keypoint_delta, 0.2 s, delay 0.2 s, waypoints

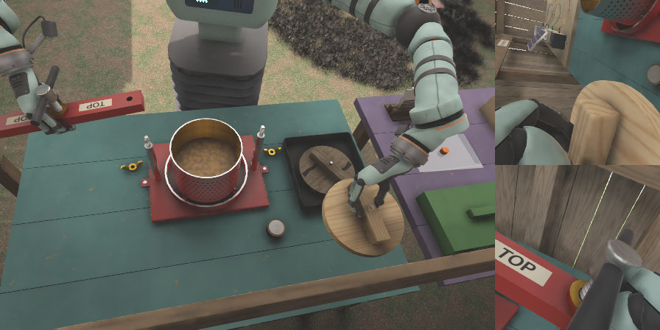R -299 525 394, 41 91 5, 12 0 -99, 7, tips 13 28 101, 18 52 102, 3 45 103. L 286 543 248, 9 84 -54, 98 1 20, 22, tips 14 -22 104, 17 -57 105, 3 -57 105. Base. Camera 775, 9 85 52, 99 -10 0

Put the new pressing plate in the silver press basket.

R500496501501500492499500507t501527487i499478489m501496499 L380470570486500497514500503t500476492i500516495m500508497 B500500500
